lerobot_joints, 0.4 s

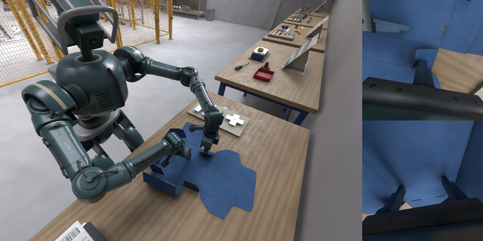R joints 71 24 -88 93 83 -62 -25, 445 24 18, -1 42 -91, -100 -3 0, 84. L joints 84 16 -93 66 86 -84 51, 555 85 51, 0 2 -100, -2 100 2, 0. Torso joints 333. Base. Camera 632 -442 697, -29 69 -67, 90 43 5
{"right_j1.pos": 71.2, "right_j2.pos": 24.1, "right_j3.pos": -87.8, "right_j4.pos": 93.2, "right_j5.pos": 82.9, "right_j6.pos": -62.4, "right_j7.pos": -25.4, "right_grip.pos": 76, "left_j1.pos": 84.2, "left_j2.pos": 16.4, "left_j3.pos": -93.5, "left_j4.pos": 66.3, "left_j5.pos": 86.3, "left_j6.pos": -84.1, "left_j7.pos": 51.4, "left_grip.pos": 0, "t1.pos": 332.8, "forward.pos": 0.0, "left.pos": 0.0, "turn_left.pos": 0.0}

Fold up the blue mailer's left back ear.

{"right_j1.pos": 70.6, "right_j2.pos": 24.0, "right_j3.pos": -88.8, "right_j4.pos": 93.1, "right_j5.pos": 81.2, "right_j6.pos": -61.5, "right_j7.pos": -24.9, "right_grip.pos": 77, "left_j1.pos": 83.8, "left_j2.pos": 18.9, "left_j3.pos": -92.6, "left_j4.pos": 68.0, "left_j5.pos": 85.7, "left_j6.pos": -84.5, "left_j7.pos": 50.4, "left_grip.pos": 0, "t1.pos": 332.5, "forward.pos": -0.2, "left.pos": 0.1, "turn_left.pos": 0.0}
